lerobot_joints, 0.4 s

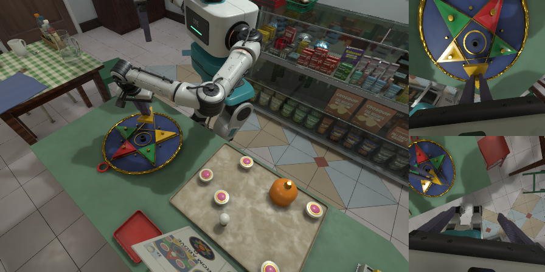R joints 121 39 -82 113 -56 104 -90, 332 -139 321, 0 0 -100, -17 -99 0, 128. L joints 81 35 -79 89 98 -91 108, 467 119 102, -16 -22 -96, 81 -58 0, 12. Torso joints 354. Base. Camera 568 815 731, -32 -55 -77, -87 49 1
{"right_j1.pos": 121.4, "right_j2.pos": 38.7, "right_j3.pos": -82.2, "right_j4.pos": 112.5, "right_j5.pos": -55.8, "right_j6.pos": 104.3, "right_j7.pos": -90.4, "right_grip.pos": 100, "left_j1.pos": 81.2, "left_j2.pos": 34.7, "left_j3.pos": -78.7, "left_j4.pos": 88.6, "left_j5.pos": 97.9, "left_j6.pos": -91.4, "left_j7.pos": 108.1, "left_grip.pos": 10, "t1.pos": 354.5, "forward.pos": 0.0, "left.pos": 0.0, "turn_left.pos": 0.0}

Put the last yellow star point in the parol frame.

{"right_j1.pos": 121.4, "right_j2.pos": 38.7, "right_j3.pos": -82.2, "right_j4.pos": 112.5, "right_j5.pos": -55.9, "right_j6.pos": 104.3, "right_j7.pos": -90.4, "right_grip.pos": 100, "left_j1.pos": 80.0, "left_j2.pos": 33.7, "left_j3.pos": -79.3, "left_j4.pos": 88.5, "left_j5.pos": 96.6, "left_j6.pos": -89.6, "left_j7.pos": 110.5, "left_grip.pos": 0, "t1.pos": 354.5, "forward.pos": 0.0, "left.pos": 0.0, "turn_left.pos": 0.0}
